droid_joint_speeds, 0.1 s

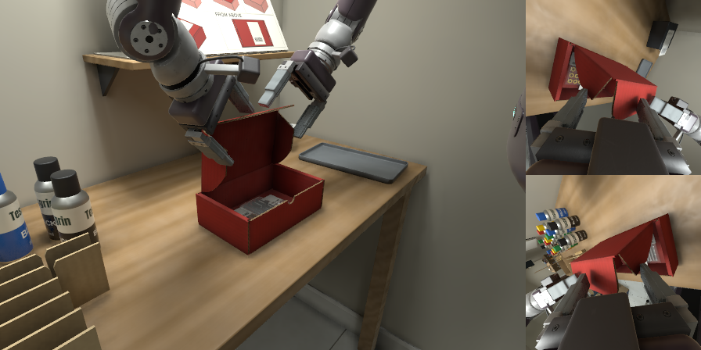R joints 0 42 22 89 72 45 -45, 509 -41 190, 12 67 -73, -23 -70 -68, 93. L joints 7 44 22 86 65 50 -47, 508 91 188, 10 -69 -72, 20 -69 69, 91. Torso joints 761. Base. Camera 129 446 347, 60 -68 -41, -75 -67 2

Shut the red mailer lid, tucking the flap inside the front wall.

[0.09, 0.42, -0.35, -0.36, -0.38, 0.26, 1.21, 0.01, 0.01, 0.35, -0.35, -0.33, -0.36, 0.18, 1.26, 0.04, 0.000, 0.000, 0.000, 0.00]
